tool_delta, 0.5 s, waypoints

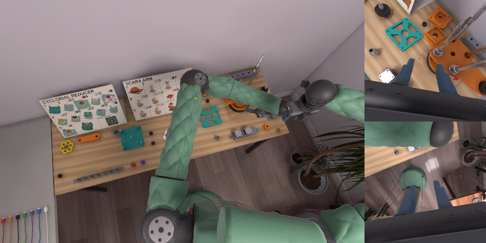R 449 808 322, 0 100 -1, 99 0 13, 35. L 397 1118 510, -50 78 38, 60 0 80, 46. Base. Camera 1329, 0 94 35, 100 0 0

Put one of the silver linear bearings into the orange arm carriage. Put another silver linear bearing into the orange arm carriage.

R500500500 L492401551543499447500 B500500500
